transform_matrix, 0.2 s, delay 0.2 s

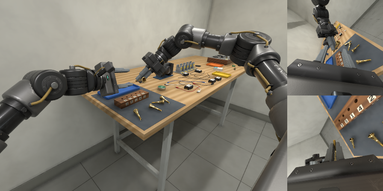R 649 -273 151, 24 69 -69, -27 -64 -73, 8. L 604 -178 189, 12 -98 -15, -48 7 -87, 46. Camera 131 129 373, 70 -58 -42, -63 -78 3
right matrix: 0.934 -0.265 0.239 0.649 -0.356 -0.636 0.685 -0.273 -0.030 -0.725 -0.688 0.151; gripper: 0.008
left matrix: -0.868 -0.482 0.122 0.604 -0.177 0.070 -0.982 -0.178 0.465 -0.873 -0.146 0.189; gripper: 0.046

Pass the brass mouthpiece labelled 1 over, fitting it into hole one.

right matrix: 0.857 -0.420 0.299 0.657 -0.484 -0.456 0.747 -0.275 -0.178 -0.785 -0.594 0.162; gripper: 0.000
left matrix: -0.885 -0.450 0.116 0.614 -0.171 0.082 -0.982 -0.214 0.432 -0.889 -0.150 0.187
